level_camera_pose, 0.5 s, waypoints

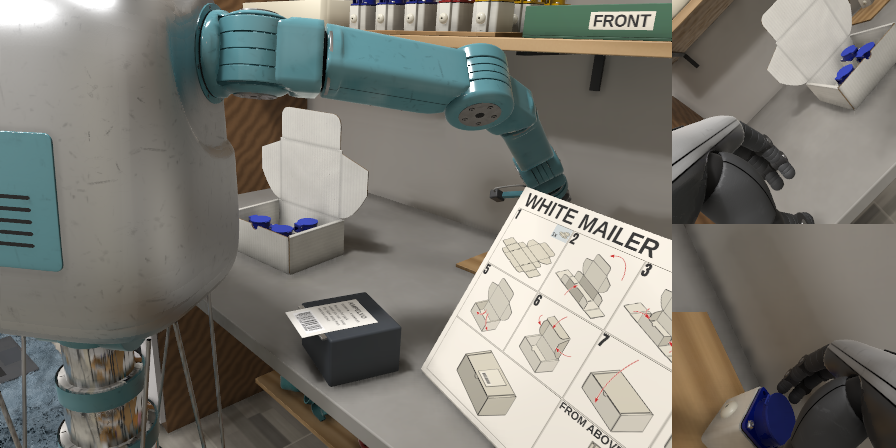R 460 396 1048, 29 96 -2, 53 -14 84, 63, tips 15 8 124, 21 86 125, 4 86 125. L -521 296 1157, 14 99 10, -81 17 -56, 35, tips 15 -22 124, 21 -72 125, 4 -72 125. Base. Camera 1269, 1 33 94, 100 -2 0
R615599512529596498553486584063t500500500i500500500m500500500 L370574539514599510419517444035t500500500i500500500m500500500 B500500500

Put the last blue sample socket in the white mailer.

R615604512529596498553486584064 L370574539514599510419517444036
